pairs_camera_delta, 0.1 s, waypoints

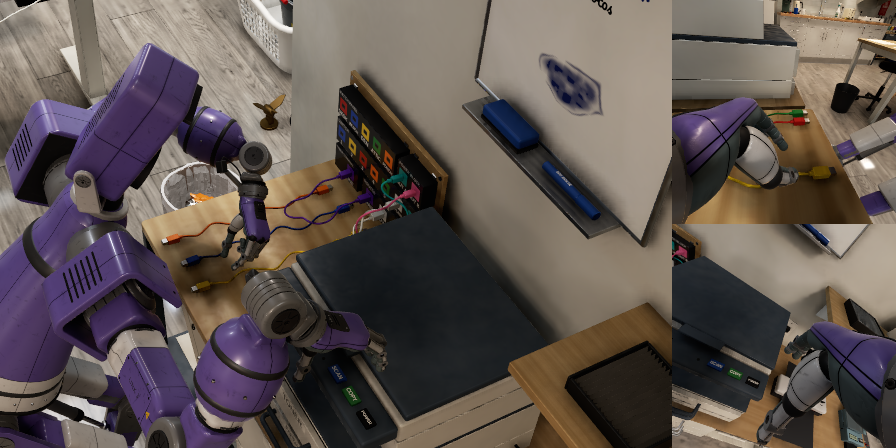R 1 207 1510, -5 70 71, 92 -24 30, 96, tips 15 -12 123, 21 106 124, 4 106 125, -13 107 122. L -225 74 2185, -53 79 30, -58 -60 56, 15, tips 15 -25 125, 15 -68 126, 6 -43 74, -10 -40 66. Base. Camera 1675, 4 -70 -71

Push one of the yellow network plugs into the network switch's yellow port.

R: position x=+0 y=-1 z=+0 rotation rx=+0.0 ry=+0.1 rz=-0.1 | L: position x=-22 y=+27 z=+8 rotation rx=-1.5 ry=+4.4 rz=+7.2 grip=+1 thumb thumb_x=+0 thumb_y=+0 thumb_z=+0 index index_x=+0 index_y=+1 index_z=+0 middle middle_x=+0 middle_y=+0 middle_z=-1 ring ring_x=+0 ring_y=+0 ring_z=-1 | base forward=+0 left=+0 turn_left=+0.0
